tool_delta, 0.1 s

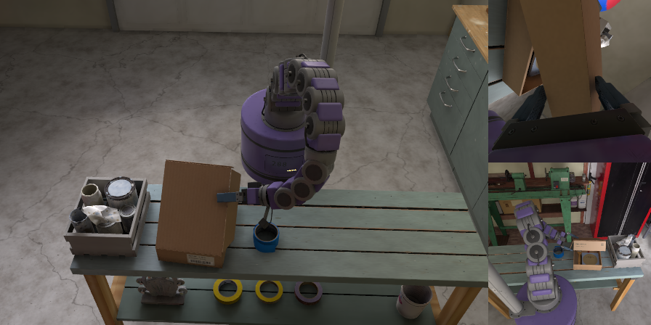R -48 1117 963, -87 40 28, -48 -67 -56, 94. Base. Camera 1288, 0 70 71, 100 0 0

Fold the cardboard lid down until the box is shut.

R501471512501507516501 B500500500
